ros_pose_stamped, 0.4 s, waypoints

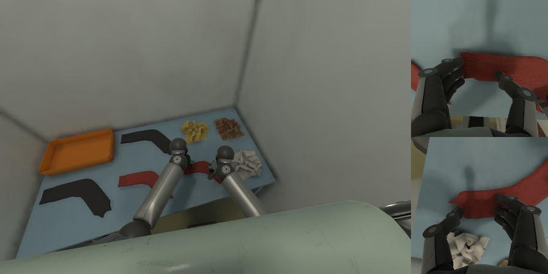R 426 -134 833, 4 3 -100, 74 67 5, 58, tips 0 -39 145, 23 37 146, 0 37 146, -23 37 146. L 487 60 831, -1 3 -100, 8 -100 -3, 58, tips 0 38 145, 23 -37 146, 0 -37 147, -23 -37 147. Base. Head -9 54. Camera 126 -11 1624, 57 -9 -81, -15 -99 0
right_pose: {position: {x: 0.4257, y: -0.1342, z: 0.8335}, orientation: {x: 0.404, y: 0.914, z: 0.020, w: 0.010}}
right_gripper: {position: 0.0579}
right_thumb: {thumb_x: 0.0000, thumb_y: -0.0387, thumb_z: 0.1453}
right_index: {index_x: 0.0230, index_y: 0.0373, index_z: 0.1464}
right_middle: {middle_x: 0.0000, middle_y: 0.0369, middle_z: 0.1462}
right_ring: {ring_x: -0.0230, ring_y: 0.0366, ring_z: 0.1465}
left_pose: {position: {x: 0.4874, y: 0.0598, z: 0.8311}, orientation: {x: -0.999, y: -0.042, z: 0.002, w: 0.015}}
left_gripper: {position: 0.0576}
left_thumb: {thumb_x: 0.0000, thumb_y: 0.0383, thumb_z: 0.1448}
left_index: {index_x: 0.0230, index_y: -0.0368, index_z: 0.1465}
left_middle: {middle_x: 0.0000, middle_y: -0.0371, middle_z: 0.1471}
left_ring: {ring_x: -0.0230, ring_y: -0.0368, ring_z: 0.1470}
base: {forward: 0.0000, left: 0.0000, turn_left: 0.000}
head: {pan: -0.152, tilt: 0.948}

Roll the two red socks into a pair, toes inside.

right_pose: {position: {x: 0.4259, y: -0.1337, z: 0.8217}, orientation: {x: 0.404, y: 0.914, z: 0.021, w: 0.010}}
right_gripper: {position: 0.0581}
right_thumb: {thumb_x: 0.0000, thumb_y: -0.0386, thumb_z: 0.1454}
right_index: {index_x: 0.0230, index_y: 0.0374, index_z: 0.1463}
right_middle: {middle_x: 0.0000, middle_y: 0.0370, middle_z: 0.1461}
right_ring: {ring_x: -0.0230, ring_y: 0.0366, ring_z: 0.1462}
left_pose: {position: {x: 0.4870, y: 0.0580, z: 0.8198}, orientation: {x: -0.999, y: -0.042, z: 0.002, w: 0.015}}
left_gripper: {position: 0.0575}
left_thumb: {thumb_x: 0.0000, thumb_y: 0.0385, thumb_z: 0.1452}
left_index: {index_x: 0.0230, index_y: -0.0370, index_z: 0.1468}
left_middle: {middle_x: 0.0000, middle_y: -0.0370, middle_z: 0.1471}
left_ring: {ring_x: -0.0230, ring_y: -0.0370, ring_z: 0.1470}
base: {forward: -0.0001, left: 0.0000, turn_left: 0.000}
